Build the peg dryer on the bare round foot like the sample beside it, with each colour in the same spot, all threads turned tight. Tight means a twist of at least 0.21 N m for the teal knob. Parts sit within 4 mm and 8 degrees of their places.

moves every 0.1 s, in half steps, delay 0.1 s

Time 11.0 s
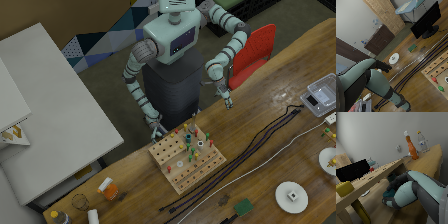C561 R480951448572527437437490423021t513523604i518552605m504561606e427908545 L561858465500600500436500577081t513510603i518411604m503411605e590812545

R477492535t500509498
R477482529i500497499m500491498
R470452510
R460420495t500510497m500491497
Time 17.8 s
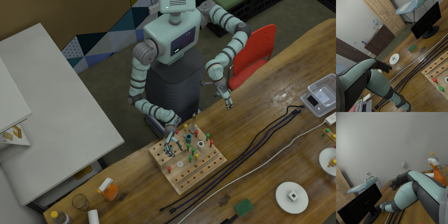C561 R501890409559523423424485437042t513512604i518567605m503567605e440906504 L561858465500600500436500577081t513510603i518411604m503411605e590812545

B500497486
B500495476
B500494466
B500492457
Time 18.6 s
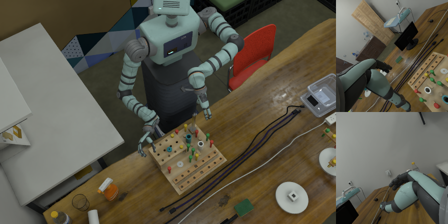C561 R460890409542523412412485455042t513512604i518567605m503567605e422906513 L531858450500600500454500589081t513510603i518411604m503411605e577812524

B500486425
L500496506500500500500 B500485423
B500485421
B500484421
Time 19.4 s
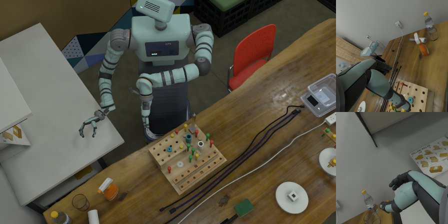C561 R375891438497523403401485499042t513512604i518567605m503567605e390906548 L458858443500600500499500600081t513510603i518411604m503411605e534812488

B500488438
B500489445
B500491452
B500493461
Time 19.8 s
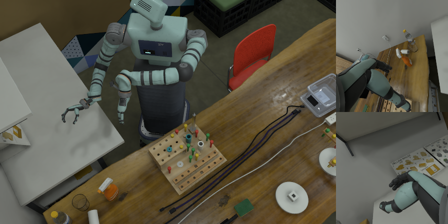C561 R348890460479523405403485517042t513512604i518567605m503567605e382906566 L430858450500600500517500599081t513510603i518411604m503411605e512812480

B500494470
B500496480
B500498490
L504496501
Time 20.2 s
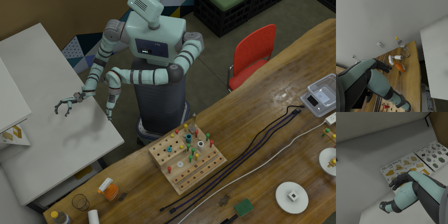C561 R337891471472523407404485525042t513512604i518567605m503567605e379906576 L418858455500600500525500597081t513510603i518411604m503411605e500812478

hold
hold
hold
hold
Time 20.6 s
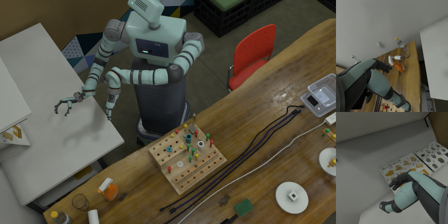C561 R337890471472523407404485526042t513512604i518567605m503567605e379906576 L418858454500600500525500597081t513510603i518411604m503411605e499812477

hold
L504500499499502498500
L509506496497508495500
L513514491495514488500
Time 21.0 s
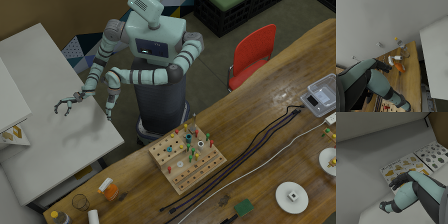C561 R337891471472523407404485526042t513512604i518567605m503567605e379906576 L418859454502600499528500596081t513510603i518411604m503411605e500813477

L517520486491520481500
L520528483488528476500e501536490
L525536478486536469500e504546487
L531544474484542462500e508546488
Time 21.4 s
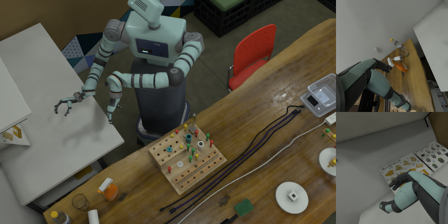C561 R337890471472523407404485526042t513512604i518567605m503567605e379906576 L422864450516598491544501590081t513510603i518411604m503411605e500817476

L536550471482546455500e512548489
L540552470480550448500e514558489
L542556469479554442500e513564491
L543558467479558436500e514568494
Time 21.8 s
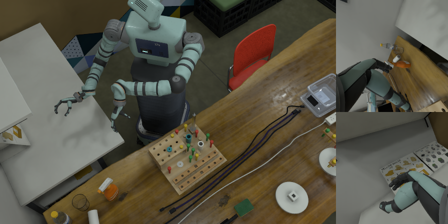C561 R337890471472523407404485526042t513512604i518567605m503567605e379906576 L430875442542584466572491569081t513510603i518411604m503411605e503828473

L545558467479562429500e516574496
L546558470479562423500e521576500
L547556474478564419500e522578504
L544552479479564415500e524582509
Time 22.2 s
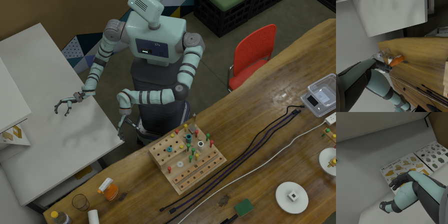C561 R337891471472523407404485526042t513512604i518567605m503567605e379906576 L440888434555547431582456535081t513510603i518411604m503411605e507843472

L542550485480562411500e523582513
L538548492479558406500e524582519
L534546497480556405500e524580524
L529544506482554403500e527578529
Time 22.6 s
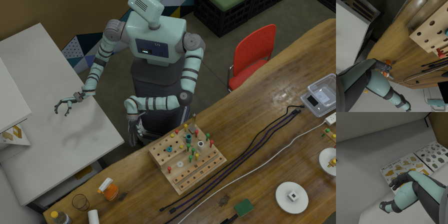C561 R337890471472523407404485526042t513512604i518567605m503567605e379906576 L447898429533502406546413514081t513510603i518411604m503411605e512861475

L527542514482550403500e528576533
L525540522482546403500e529572538
L521540527486540404500e528568541
L520538533488536405500e525562543
